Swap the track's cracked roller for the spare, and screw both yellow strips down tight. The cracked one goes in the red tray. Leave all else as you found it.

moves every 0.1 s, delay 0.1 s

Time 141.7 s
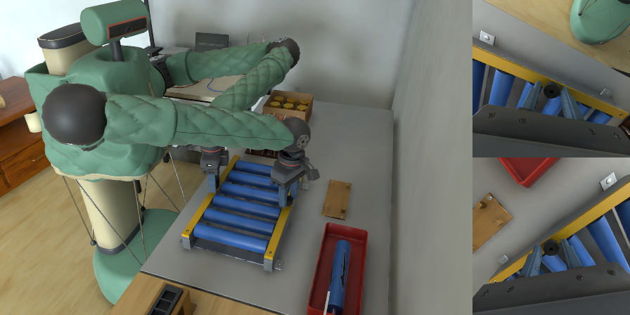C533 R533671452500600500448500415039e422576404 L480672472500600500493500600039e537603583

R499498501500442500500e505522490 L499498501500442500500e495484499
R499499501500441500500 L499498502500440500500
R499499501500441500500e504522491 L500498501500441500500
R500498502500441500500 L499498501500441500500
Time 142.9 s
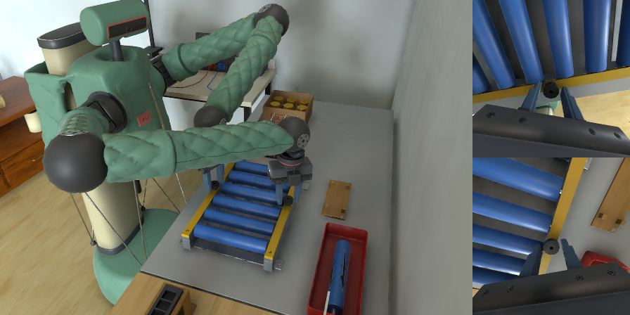C533 R532671452500600500596500527039e422593395 L480672472500600500438500422039e526577582

R499498501500441500500e504515496 L499498501500441500500
R499498501500440500500 L499498501500440500500
R499499501500442500500e505515497 L500498501500442500500
R500498502500442500475 L500498501500443500475
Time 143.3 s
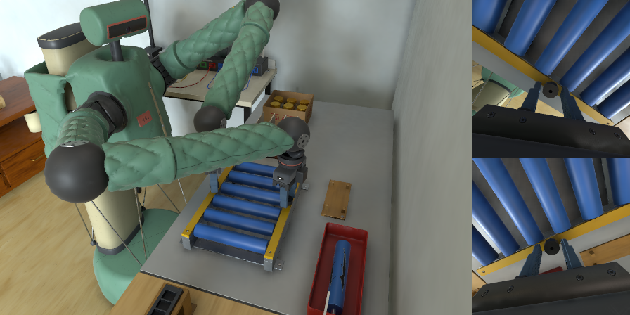C533 R532671452500600500544500590039e422597394 L480671472500600500517500401039e517564581

R500498501500459500500 L500498501500459500500
R500497501500483500500 L499498501500482500500
R500499501
hold
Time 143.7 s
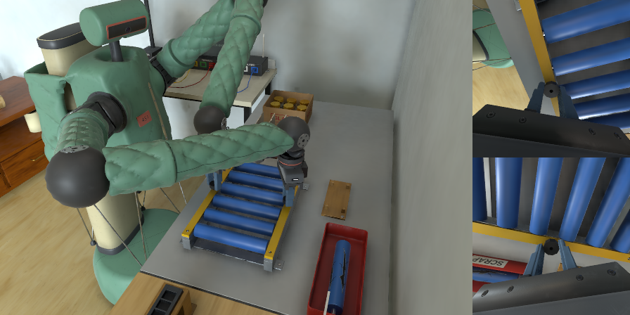C533 R532671453500600500489500599028e422599393 L479671472499600500568501426027e509555579

hold
R500499501500523500500e504503500 L500498500500525499500
R500499501500547500500 L500498500500548499500
R500499501500560500500e504495503 L501498500499561500500
